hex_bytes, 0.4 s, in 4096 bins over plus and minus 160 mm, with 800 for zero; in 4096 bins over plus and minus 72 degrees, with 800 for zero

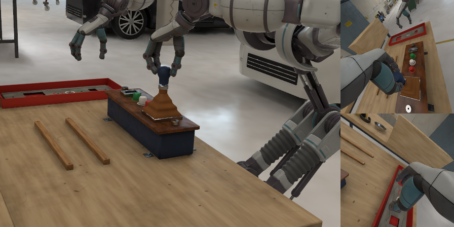R -304 409 1960, -1 100 0, -88 -1 -47, 79, tips 21 8 153, 30 108 155, 5 108 155. L 4 347 1515, 0 100 -1, 86 0 -52, 37, tips 21 -29 153, 30 -86 154, 6 -86 154. Base. Camera 606, 2 31 95, 100 -6 0

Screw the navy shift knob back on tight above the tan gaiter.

8008008008008008005538008008008008008008008008007F580D802805801BB4D13800800800800800800800800800800800800
